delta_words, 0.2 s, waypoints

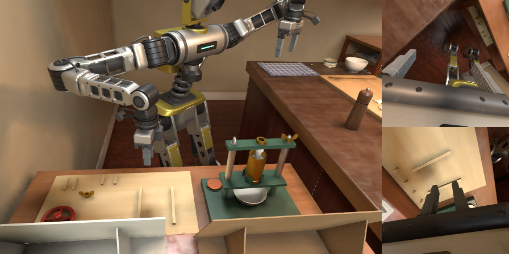R -105 518 629, 1 100 0, 9 -1 100, 27. L 405 293 1079, 0 100 0, -69 0 -72, 110. Base. Camera 703, 3 54 84, 100 -5 0

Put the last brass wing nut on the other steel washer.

R left 45 down 27 near 2 ccw 2 L right 0 B500500500
